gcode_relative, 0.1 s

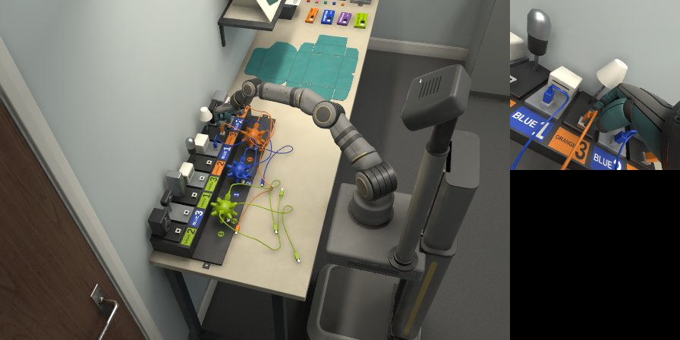R 653 -234 123, 8 25 -96, 99 -11 5, 1, tips 11 30 105, 14 49 106, 6 38 53. Base. Camera 73 1019 1491, 22 -60 -77, -96 -27 -7

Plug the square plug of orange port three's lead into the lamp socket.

G91 G1 X0.9 Y0.1 Z-0.2 A-1.4 B0.4 C-0.5 S0.0
M100 (thumb) 0.7 2.5 -1.0
M100 (index) 0.3 -2.6 -1.0
